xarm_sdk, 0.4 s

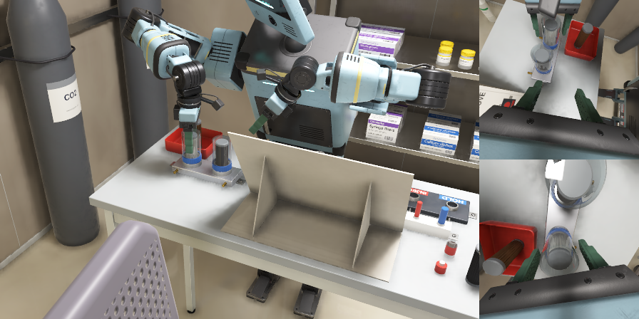R 465 -195 975, 0 -1 -100, 94 35 0, 74. L 412 -6 1052, 0 -57 -82, -100 -1 0, 64. Base. Camera 1594 436 1693, -79 -33 -52, -40 92 2
right.set_servo_cartesian([465.2, -194.8, 975.3, -180.0, 0.3, 110.7])
right.set_gripper_position(574)
left.set_servo_cartesian([411.7, -5.7, 1052.2, 179.7, -34.8, -89.3])
left.set_gripper_position(498)
base.move(0.0, 0.0, 0.0)

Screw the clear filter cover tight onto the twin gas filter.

right.set_servo_cartesian([464.9, -211.7, 1039.0, -180.1, 0.3, 110.7])
right.set_gripper_position(850)
left.set_servo_cartesian([411.6, -5.6, 1052.3, 179.7, -34.8, -89.3])
base.move(-0.1, 0.2, 0.0)
